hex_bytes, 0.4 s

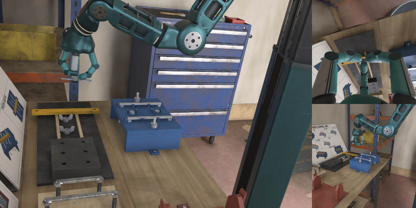R -196 343 894, -1 100 0, 90 1 -44, 12, tips 0 -14 136, 12 7 136, -13 8 136. Base. Camera 442, 5 40 92, 99 -13 0

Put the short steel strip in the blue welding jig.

841C617CB7F47F86B8F27800800800800800800800800800800800800
